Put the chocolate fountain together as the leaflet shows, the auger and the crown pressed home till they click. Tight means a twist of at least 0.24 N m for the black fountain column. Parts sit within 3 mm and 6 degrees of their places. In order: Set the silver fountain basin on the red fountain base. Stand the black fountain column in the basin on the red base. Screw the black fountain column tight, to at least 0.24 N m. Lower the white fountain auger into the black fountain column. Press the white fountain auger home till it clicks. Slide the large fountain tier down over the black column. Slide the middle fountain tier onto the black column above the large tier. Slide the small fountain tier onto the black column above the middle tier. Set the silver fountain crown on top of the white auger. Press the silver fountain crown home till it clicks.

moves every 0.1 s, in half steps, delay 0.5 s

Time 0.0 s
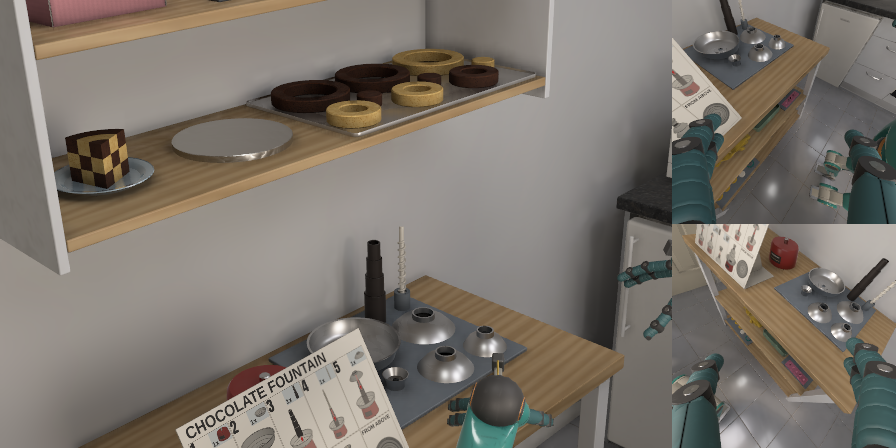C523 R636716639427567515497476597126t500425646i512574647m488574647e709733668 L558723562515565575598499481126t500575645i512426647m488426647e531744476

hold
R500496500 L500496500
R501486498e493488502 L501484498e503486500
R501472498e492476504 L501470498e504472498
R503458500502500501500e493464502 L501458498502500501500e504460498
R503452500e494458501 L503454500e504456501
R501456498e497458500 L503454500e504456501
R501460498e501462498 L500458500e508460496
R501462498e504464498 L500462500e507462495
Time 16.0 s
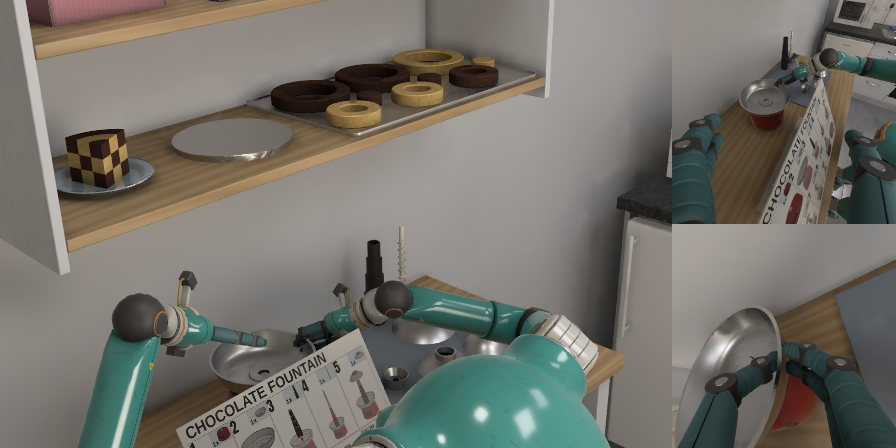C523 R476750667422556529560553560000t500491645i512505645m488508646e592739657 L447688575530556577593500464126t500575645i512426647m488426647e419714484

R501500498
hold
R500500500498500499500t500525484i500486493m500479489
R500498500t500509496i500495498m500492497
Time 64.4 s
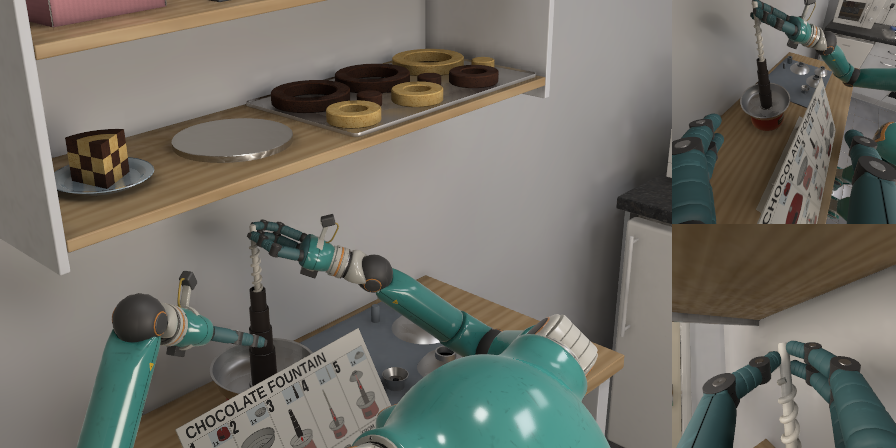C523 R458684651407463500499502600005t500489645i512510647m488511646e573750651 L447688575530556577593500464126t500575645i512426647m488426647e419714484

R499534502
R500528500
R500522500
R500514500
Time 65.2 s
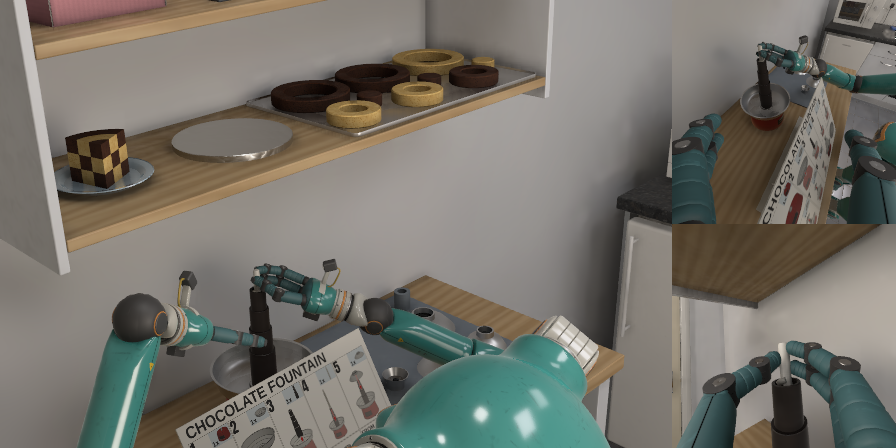C523 R459705651407463500499502600005t500489645i512510647m488511646e580757647 L447688575530556577593500464126t500575645i512426647m488426647e419714484

R500504500t500508497i500492497m500493498
R500506500t500499500i500501500m500501500
R500504500500500496500t500498500i500502500m500502500
R500500500498502488500t500497500i500503500m500503500
R500498500499502482500t500497499i500503499m500503499e502486510
R500498500499502478500t500492500i500509500m500509500
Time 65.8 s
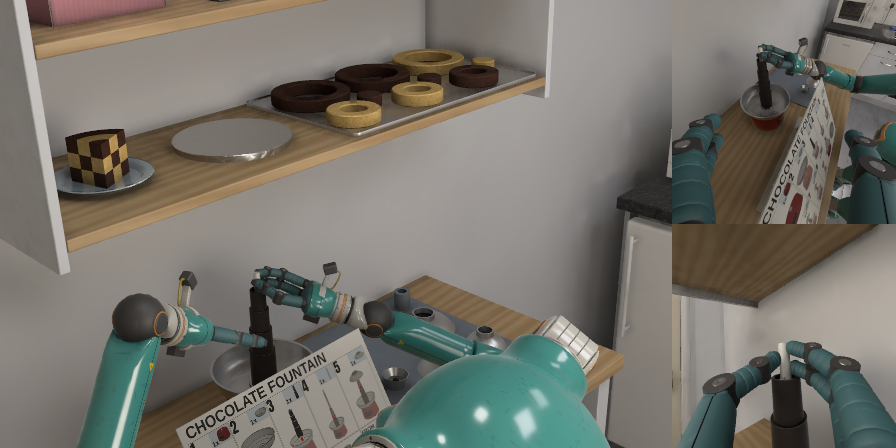C523 R459705651407462500499502600005t500489645i512510647m488511646e581758647 L447688575530556577593500464126t500575645i512426647m488426647e419714484

R501496503498502473500i500508500m500510500
R502494501498502469500i500505500m500510501
R500492500497502466500m500506500
R499492497498504464500m500499500
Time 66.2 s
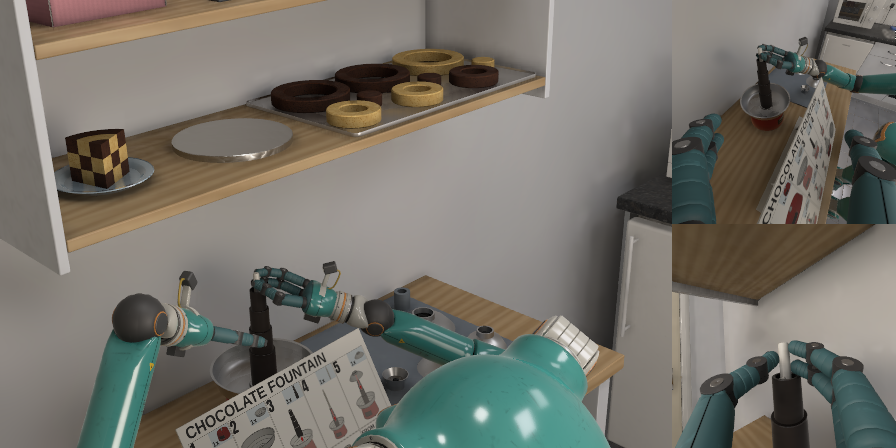C523 R459705650406467501500502600012t500486645i512513647m488515646e581756648 L447688575530556577593500464126t500575645i512426647m488426647e419714484

R501494498499504462500m500496500
R500494500499502462500
R499492502498502464500
R500494500498504464500
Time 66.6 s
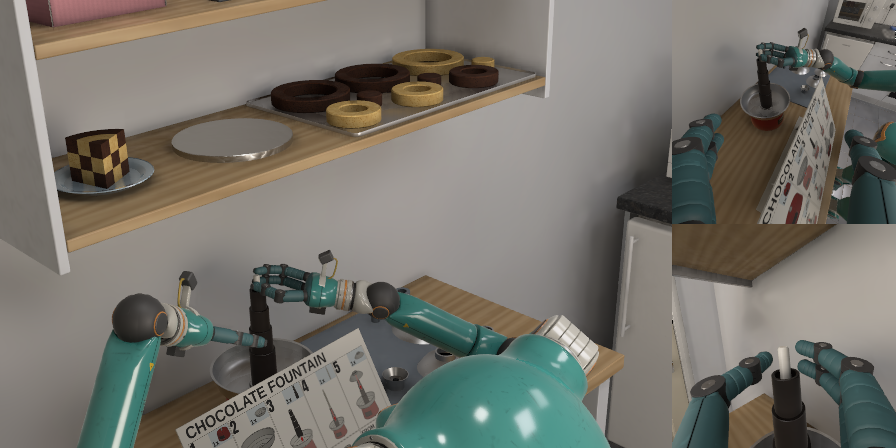C523 R459705651401487502502503600027t500478645i512521647m488525646e581748653 L447688575530556577593500464126t500575645i512426647m488426647e419714484

R498494499498504464500
R498494499499502462500
R498494499499502462500
R498494499500504465500
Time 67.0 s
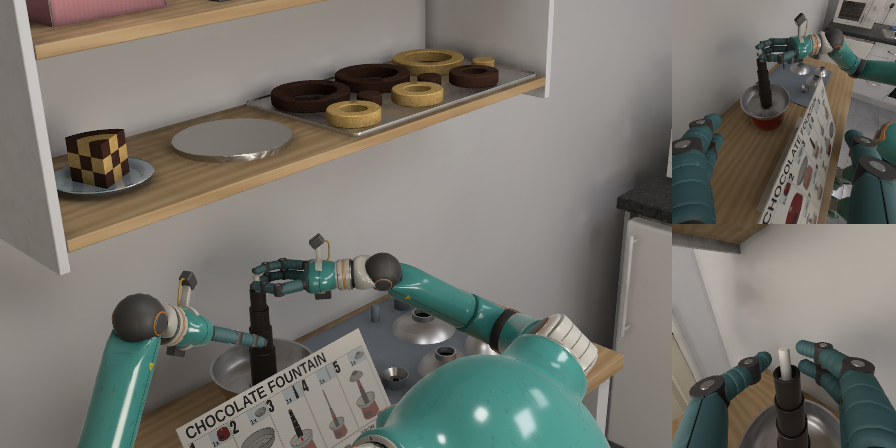C523 R458704651401514505505503600026t500478645i512521647m488522646e578734660 L447688575530556577593500464126t500575645i512426647m488426647e419713484

R498494499500504465500
R498494499500502465500
R498494499498502469500
R498496499498502475500
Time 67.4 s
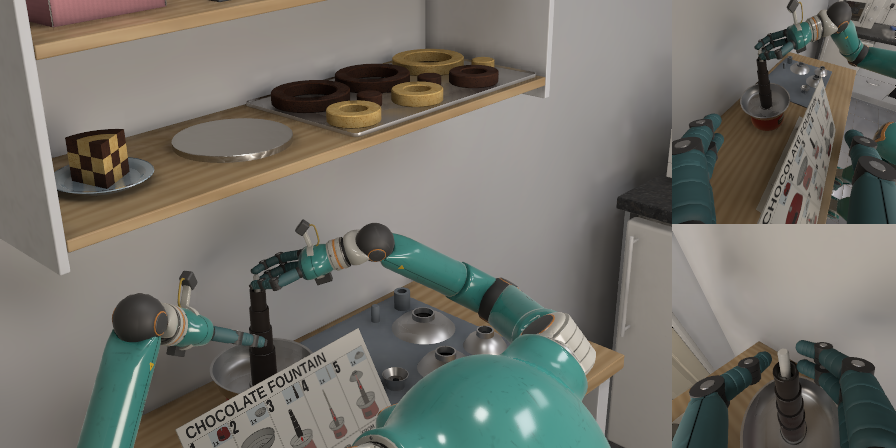C523 R458704651409540507509502600026t500478645i512521647m488521646e572719663 L447688575530556577593500464126t500575645i512426647m488426647e419714484

R497498501498502480500
R499498502499502482500
R500498500501502487500
R498498499501500492500
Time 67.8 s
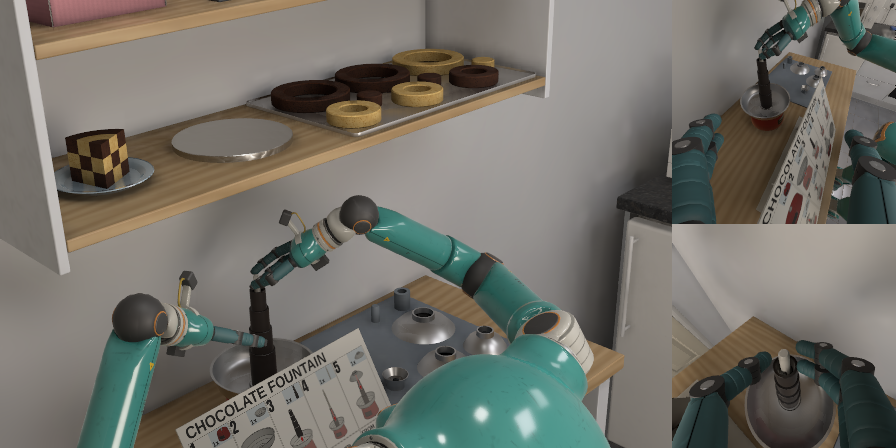C523 R458703651422562509511500599026t500478645i512521647m488521646e563707662 L447688575530556577593500464126t500575645i512426647m488426647e419713484

R498500499500500496500
R500498500
hold
hold
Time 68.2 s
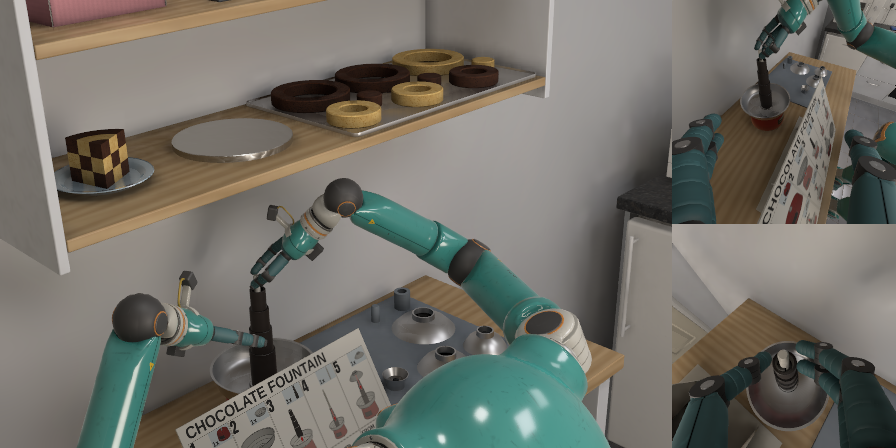C523 R458703652432573509513499599026t500478645i512521647m488521646e558701661 L447688575530556577593500464126t500575645i512426647m488426647e419713484

hold
Rt500504500i500496500m500496500
Ri500495500m500495500
Rt500504500i500495500
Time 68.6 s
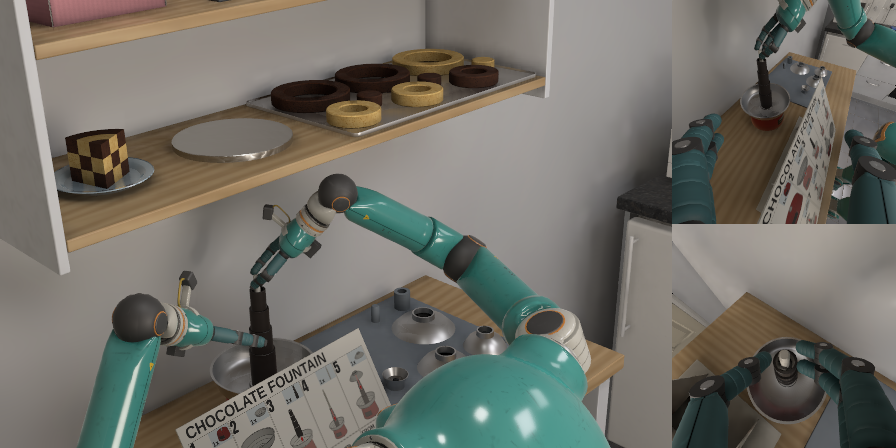C523 R458703651434575509513499599026t500478645i512521647m488521646e557700660 L447688575530556577593500464126t500575645i512426647m488426647e419714484

Rt500504500i500495500m500495500
Rt500504500i500495500m500495500
Rt500504500i500495500m500495500
Rt500504500i500495500m500495500
Rt500504500i500494500m500495500
Rt500499500i500497500m500495500
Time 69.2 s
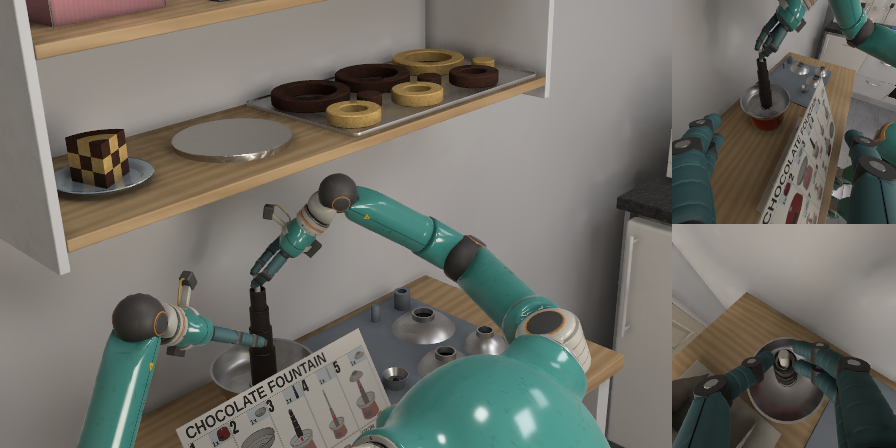C523 R458703651434575510513499599017t500482645i512516647m488517646e557700660 L447688575530556577593500464126t500575645i512426647m488426647e419714484

Rt500499500i500500499m500495500
Ri500500499m500495500
Rt500514494i500489495m500492496
R498500499t500524488i500480491m500485492
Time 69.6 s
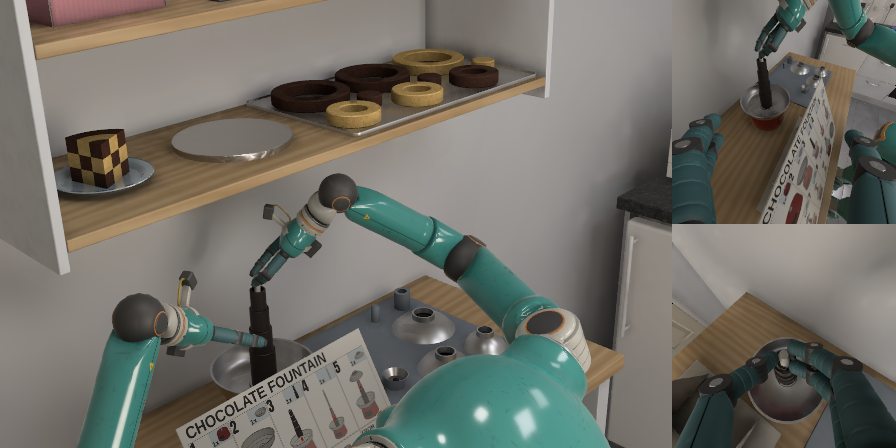C523 R458703651434575510513499599008t500487645i512511647m488511647e557700660 L447688575530556577593500464126t500575645i512426647m488426647e419714484

Ri500482492m500486492
Rt500524487i500481491m500483490
R500504500t500525486i500479490m500481489
R500510500t500527484i500477488m500478487
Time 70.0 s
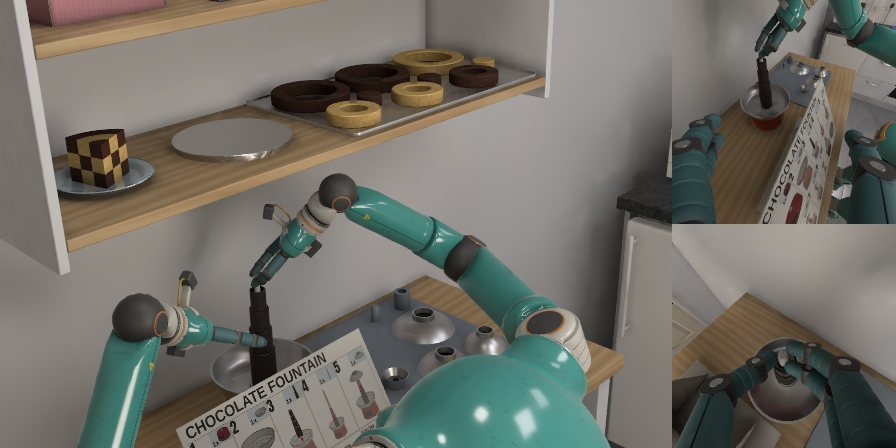C523 R458703651434575510513499599006t500485646i512510647m488507647e557700660 L447688575530556577593500464126t500575645i512426647m488426647e419714484

R500518500t500530481i500474486m500475485
R500526500t500531480i500473485m500474485
R499532502
R497538501t500530481
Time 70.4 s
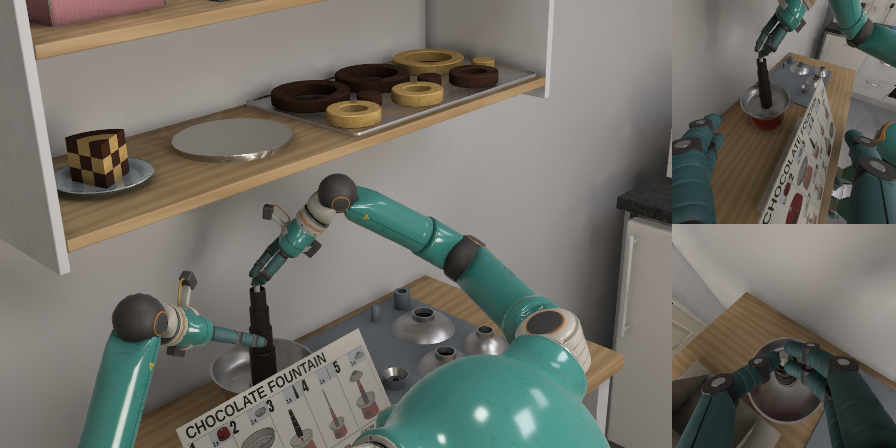C523 R458703651434575510513499599003t500488645i512508646m488507647e557700660 L447688575530556577593500464126t500575645i512426647m488426647e419714484

R497542501
R497544501
hold
R497542503
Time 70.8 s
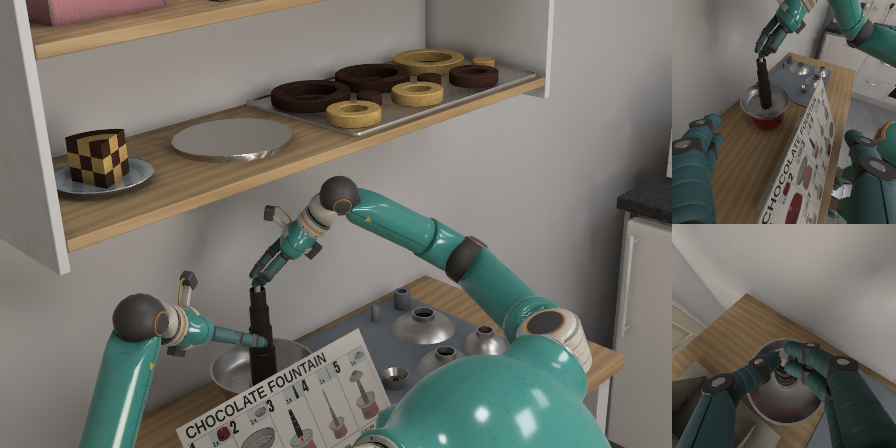C523 R458703651433573510513498599002t500489644i512508646m488508646e558701661 L447688575530556577593500464126t500575645i512426647m488426647e419714484

R497532503
R497522501
R497512501
R497504501
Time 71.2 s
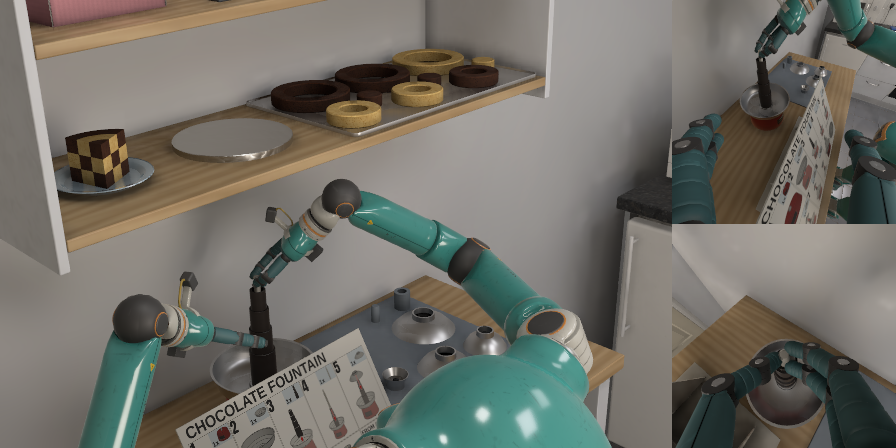C523 R458704651432572511513498599002t500490644i512509646m488508646e559702661 L447689575530556577593499464126t500575645i512426647m488426647e419714484

R499498502
R499492502
hold
Rt500527484i500475487m500477487
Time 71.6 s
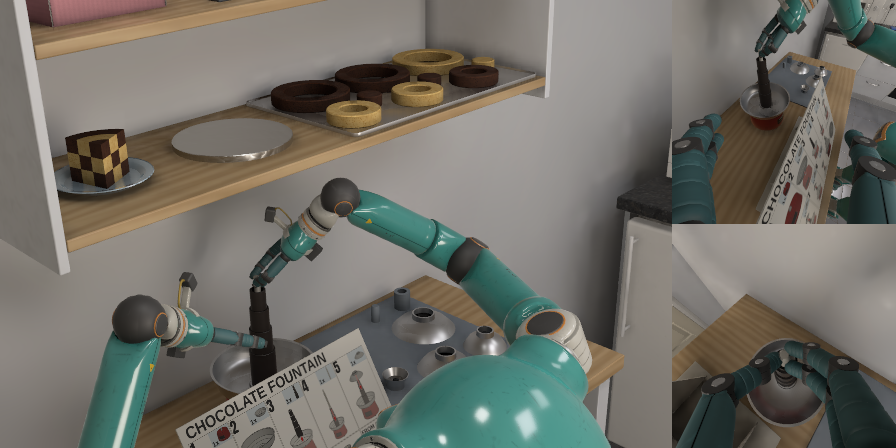C523 R458704651433574510513498599002t500490644i512509646m488508647e558701661 L447689575530556577593499464126t500575645i512426647m488426647e419714484

R500494500t500530481i500473485m500474485
hold
Rt500524486i500479489m500480489
R500496500t500508496i500492497m500493497
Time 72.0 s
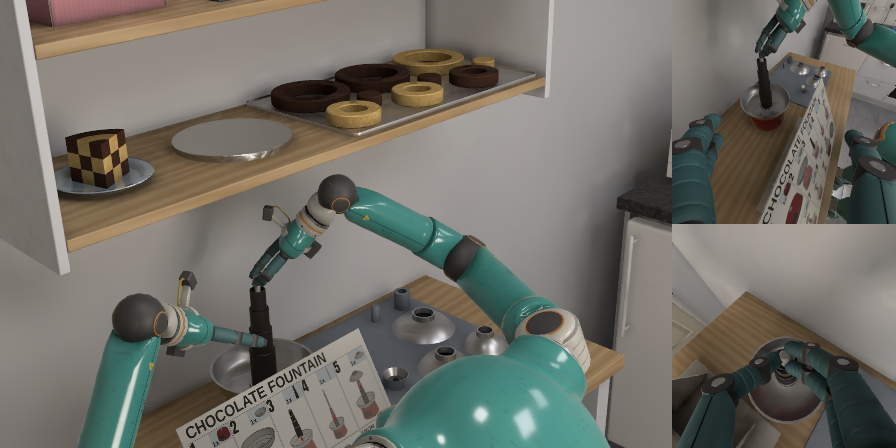C523 R458703651435575510513499599002t500490644i512509646m488508647e557700660 L447688575530556577593500464126t500575645i512426647m488426647e419713484

R504496502t500499500i500501500m500501500
R525494508499502502500t500498500i500502500m500502500
R549496517501504503500t500498500i500503500m500504500
R573518534506506502500t500497500i500505500m500506500
R582536548507508505500t500487501i500514500m500515500
R582546557508510506500t500479501i500521500m500522500
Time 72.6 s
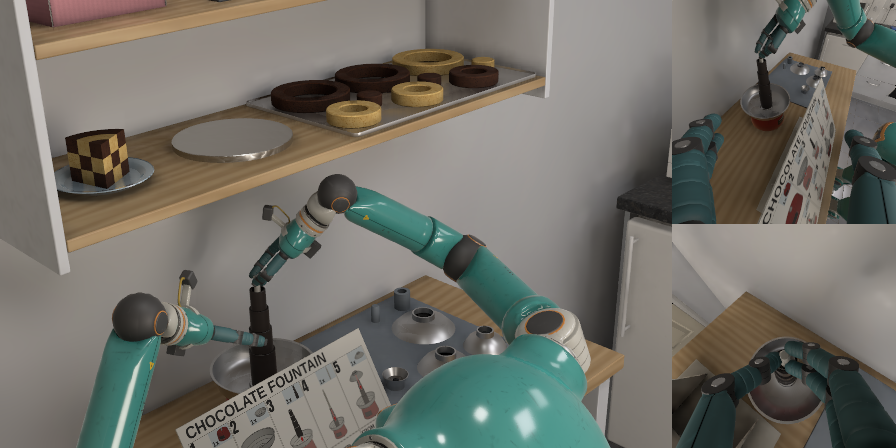C523 R458703651434575510513498599003t500489644i512509647m488508647e558700660 L447688575530556577593500464126t500575645i512426647m488426647e419713484

R579552560508512506500t500473501i500526500m500526500
R573554562508512506500t500482500
R571556563508510506500
R570556565509510504500
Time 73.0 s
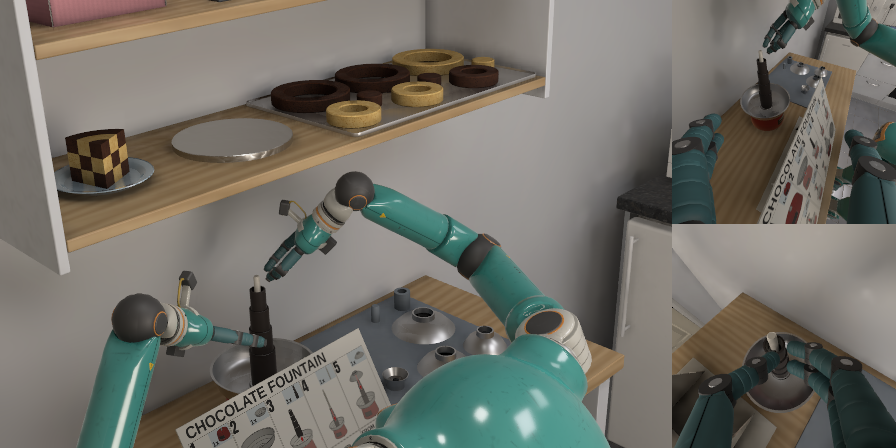C523 R467702655433573513516497599009t500486644i512512647m488511647e567701663 L447688575530556577593500464126t500575645i512426647m488426647e419713484

R569554567509510504500t500499500m500502500
R567554568509510504500
R566554570507510503500
R565552572506510502500
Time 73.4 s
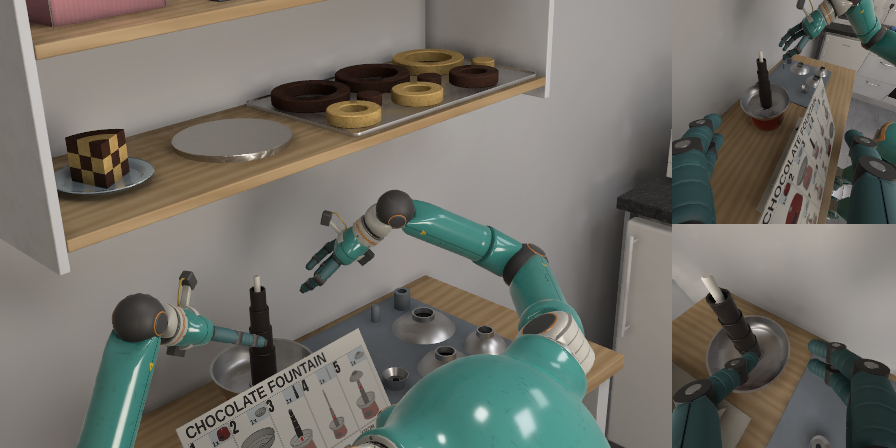C523 R486714670430568524525491596062t500459645i512538647m488538647e595710664 L447688575530556577593500464126t500575645i512426647m488426647e419714484

R565552576506510502500
R563552575503510503500
R564552573503508503500
R566552574502508501500
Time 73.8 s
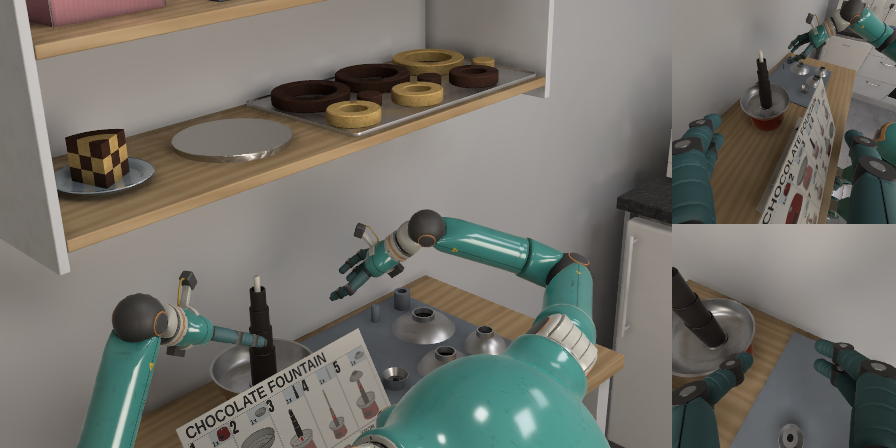C523 R501725684430563534532486594066t500458645i512541647m488540647e615712659 L447688575530556577593500464126t500575645i512426647m488426647e419714484

R564550573502508501500
R564550573501508503500
R564552573501506503500
R564550573500506500500
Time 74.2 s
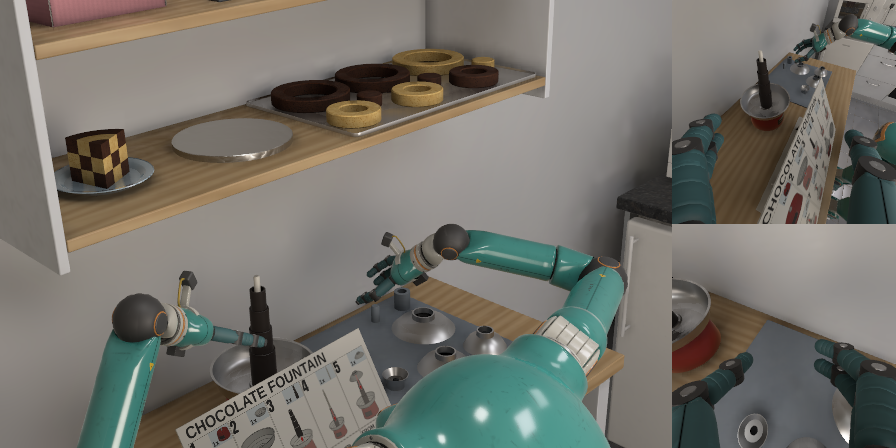C523 R515737700432561540539484591066t500458645i512541647m488541647e627711653 L447688575530556577593500464126t500575645i512426647m488426647e419714484

R564552573500508500500
R561550570501508503500
R557548566501508503500
R545540552502506501500
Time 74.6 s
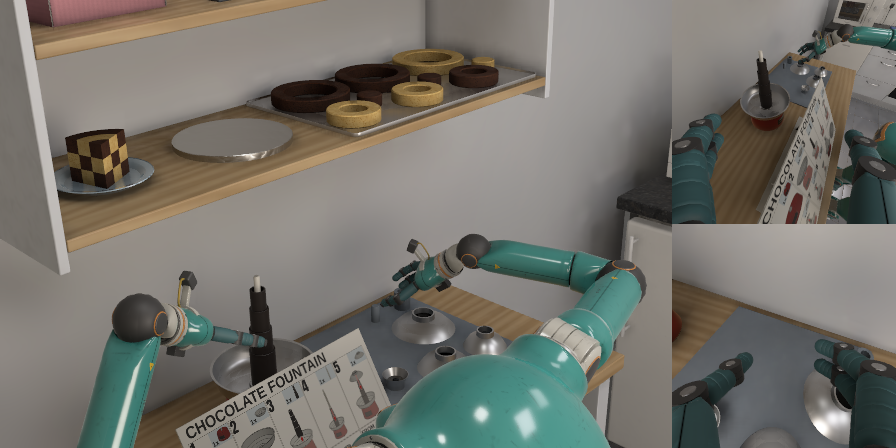C523 R528746714433560544543484589066t500458645i512541647m488541647e631712650 L447688575530556577593500464126t500575645i512426647m488426647e419714484

R531526535503506499500
R514514517
hold
R500500500500500500500
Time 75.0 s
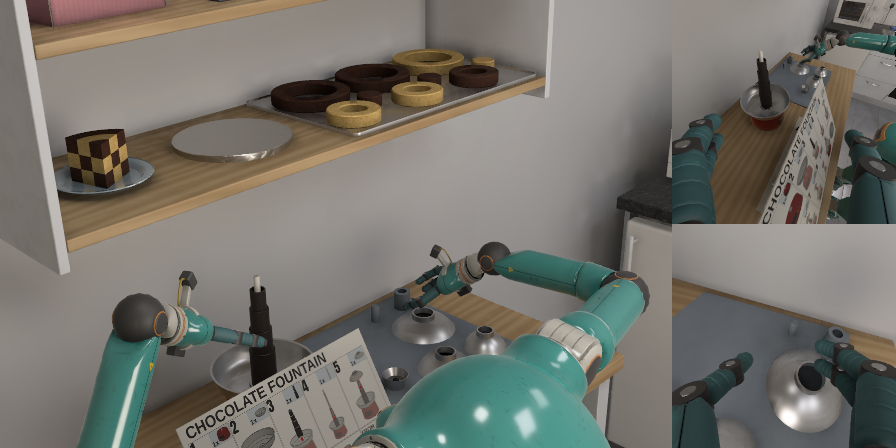C523 R541757730434559547547484587066t500458645i512541647m488541647e632718649 L447688575530556577593500464126t500575645i512426647m488426647e419714484

hold
hold
R494516504
R489530506
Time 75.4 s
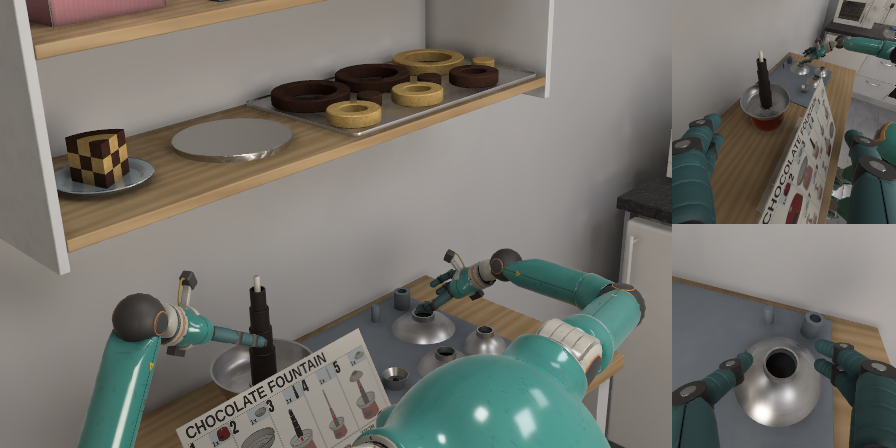C523 R549763738436558550551483585066t500458645i512541647m488541647e630723649 L447688575530556577593500464126t500575645i512426647m488426647e419713484

R488538508
R487536510
R488534508
R491530507
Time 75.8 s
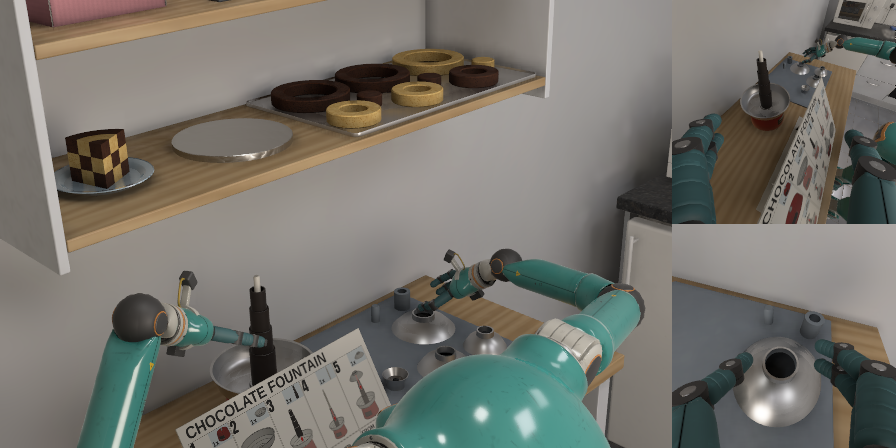C523 R548764738436558550551483585066t500458645i512541647m488541647e630724649 L447688575530556577593500464126t500575645i512426647m488426647e419713484

R496518505
hold
R500500500
hold
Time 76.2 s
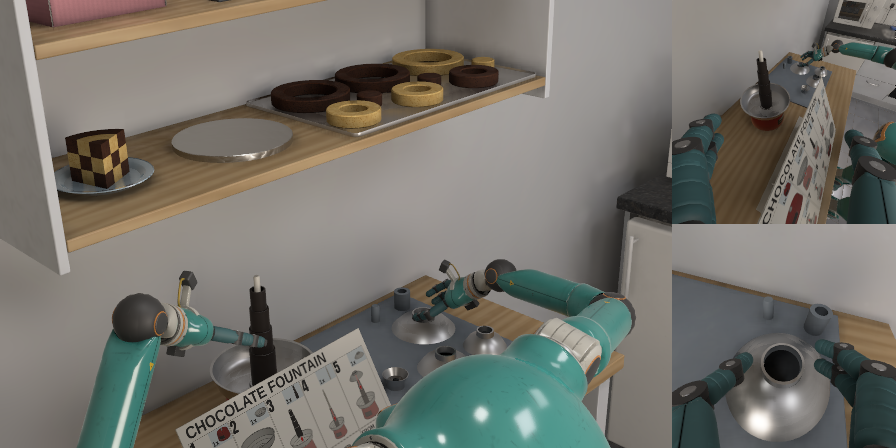C523 R545772740436558550550483585066t500458645i512541647m488541647e626730650 L447688575530556577593500464126t500575645i512426647m488426647e419714484

Rt500510500i500502500m500491500
Rt500512500m500489500
Rt500510500
Rt500512500
Rt500513499m500492499
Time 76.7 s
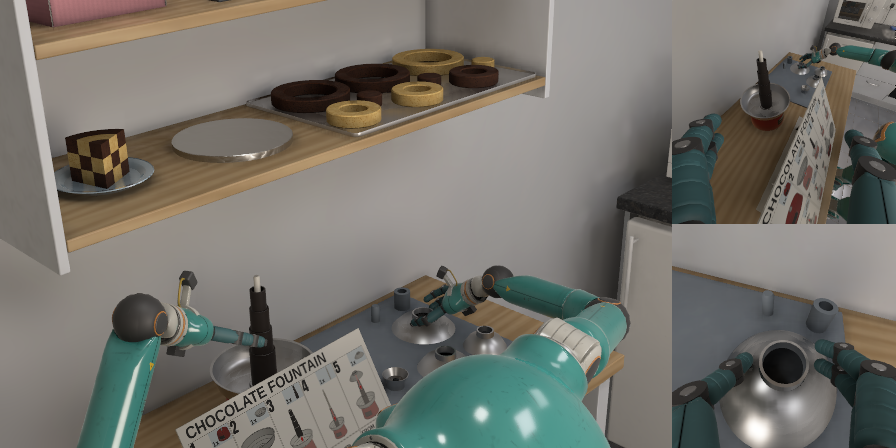C523 R545774740436558550551483585066t500458645i512541647m488541647e624731650 L447688575530556577593500464126t500575645i512426647m488426647e419713484

Rt500514498m500489498
Rm500483497
Rt500510497m500478496
Rt500508496m500477495
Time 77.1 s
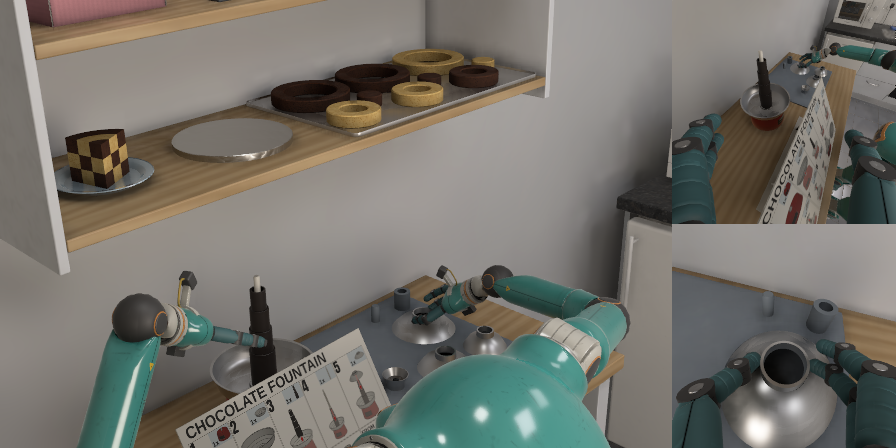C523 R545774740436558550551483585053t500468646i512542647m488534647e624731650 L447688575530556577593500464126t500575645i512426647m488426647e419714484

Rt500507495
hold
hold
hold
R500490500
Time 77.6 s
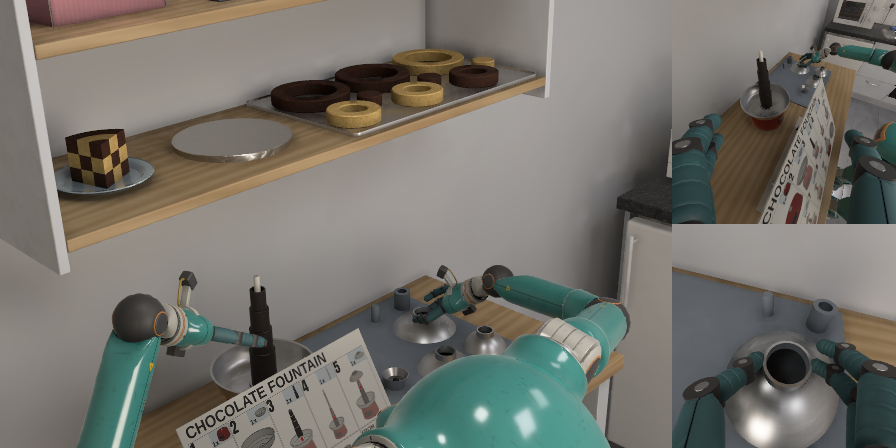C523 R545774740436558550551484585051t500470646i512542647m488534647e625731650 L447688575530556577593500464126t500575645i512426647m488426647e419714484

R500476500
R499460502
R499454502
R498462499
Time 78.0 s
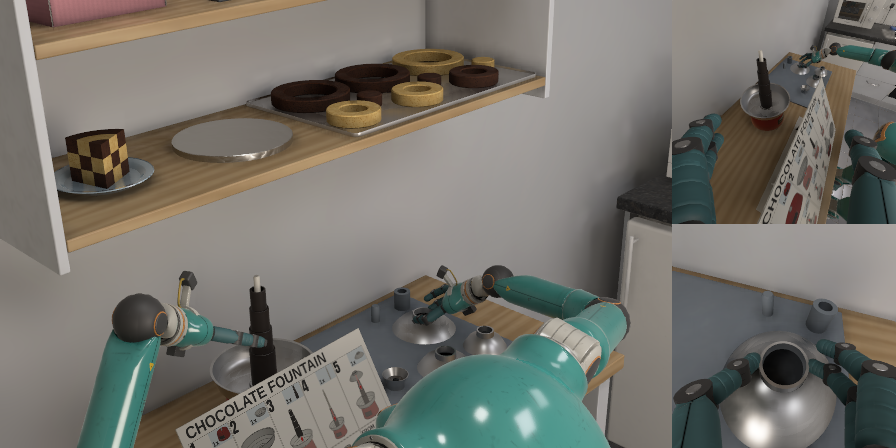C523 R545774740436558550551483585053t500467644i512542647m488531647e625731650 L447688575530556577593500464126t500575645i512426647m488426647e419714484

R500472500
R500486500
hold
hold
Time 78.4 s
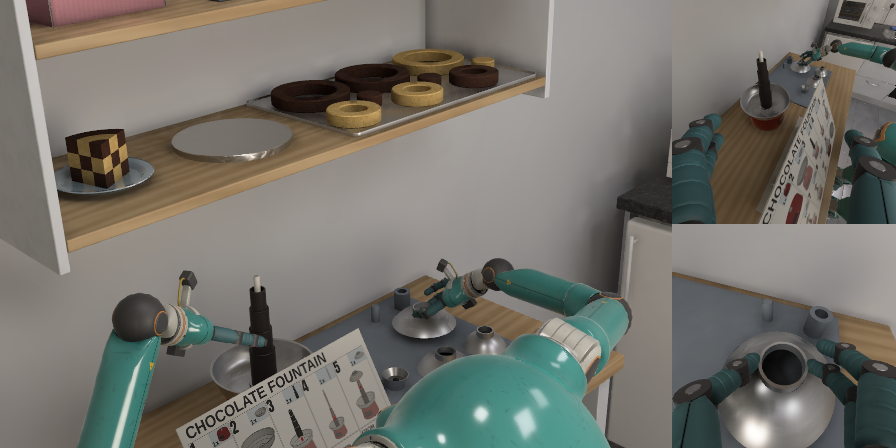C523 R545769741436558550551483585053t500467644i512542647m488530647e625729651 L447688575530556577593500464126t500575645i512426647m488426647e419714484

R488484486500496500500
R478466471500494500500
R463446454500492500500e514472497
R451438442500492500500
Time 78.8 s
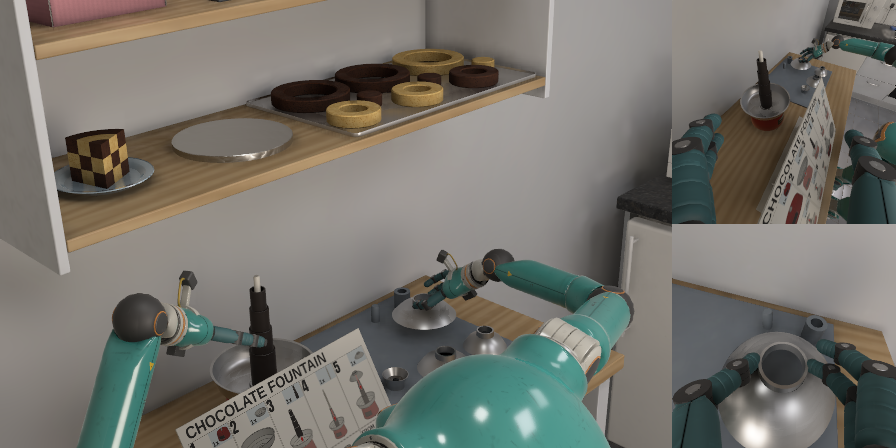C523 R545765741436558550551483585053t500467644i512542647m488530647e626725651 L447688575530556577593500464126t500575645i512426647m488426647e419713484

R445432435500492500500
R444430432500492500500
R442430432500492500500
R442430432500492500500
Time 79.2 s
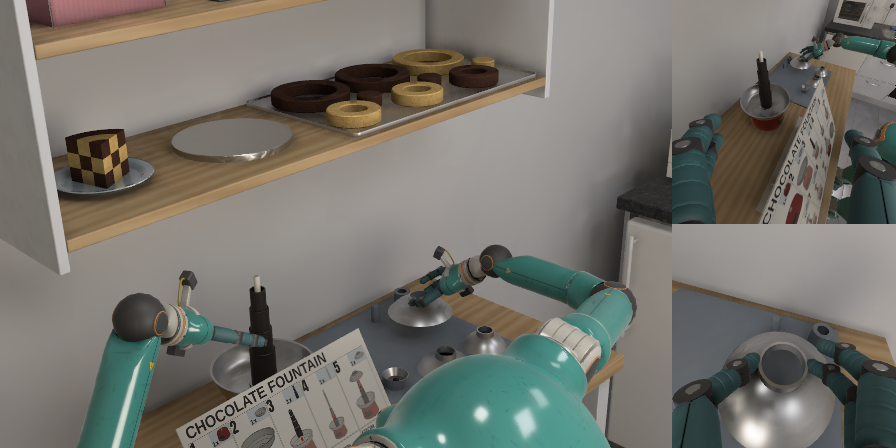C523 R542760737435558548548483586053t500467644i512542647m488530647e627723651 L447688575530556577593500464126t500575645i512426647m488426647e419714484

R442430432500492500500
R444428432502492501500
R444430432499492502500
R444430432499492502500
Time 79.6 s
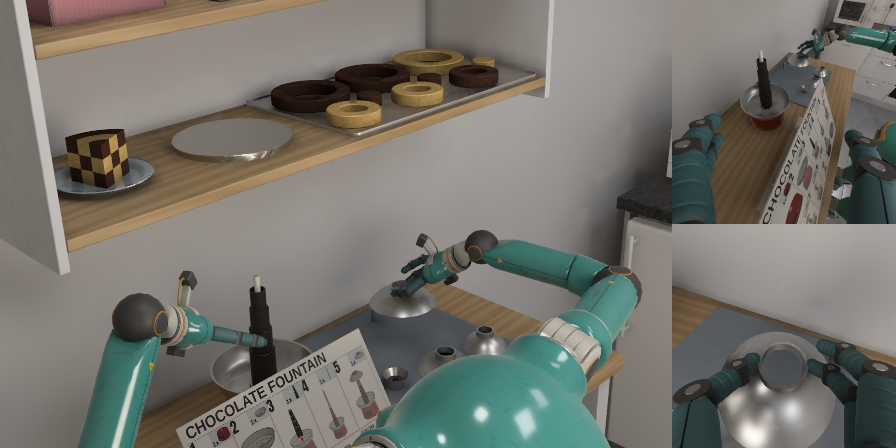C523 R528743721432558544543483589053t500467644i512542647m488530647e629713652 L447688575530556577593500464126t500575645i512426647m488426647e419714484

R443430434500494500500
R444428432500494500500
R444428432500492500500
R442428432499492502500
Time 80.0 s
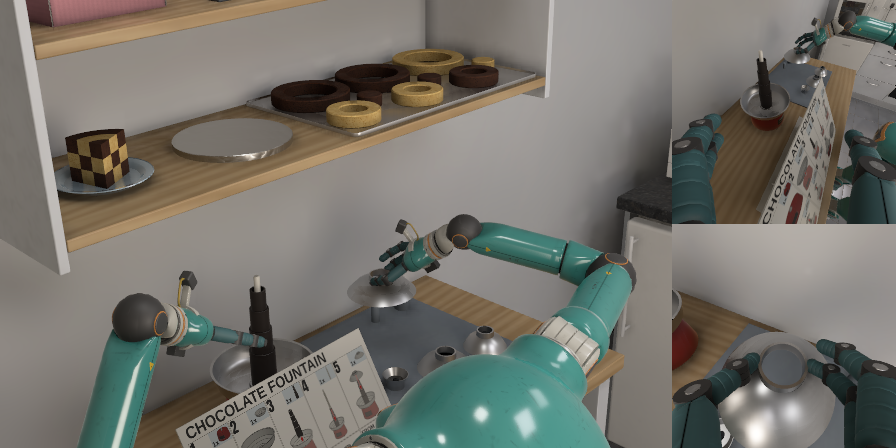C523 R516728706429558541538483591053t500467644i512542647m488530647e625708654 L447688575530556577593500464126t500575645i512426647m488426647e419714484

R442430433499492502500
R443432434500492500500
R442434433502494501500
R438434432502494501500
